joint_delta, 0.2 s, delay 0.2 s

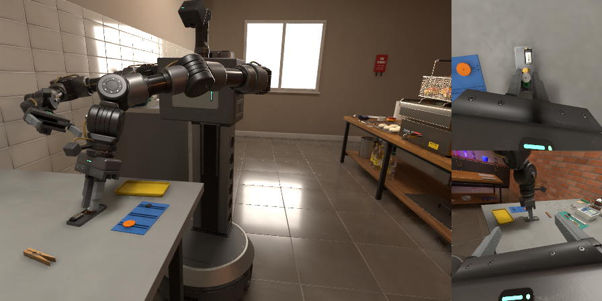R joints 67 68 -78 103 -10 30 -132, 571 -262 165, 38 91 -17, 87 -29 40, 110. L joints 95 -17 -127 35 -55 20 -41, 717 -24 24, 32 -8 -95, -24 -97 0, 20. Torso joints 635. Camera 1166 453 335, -92 -27 -28, -29 96 2

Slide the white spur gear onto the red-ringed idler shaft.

L498503502505502494501495
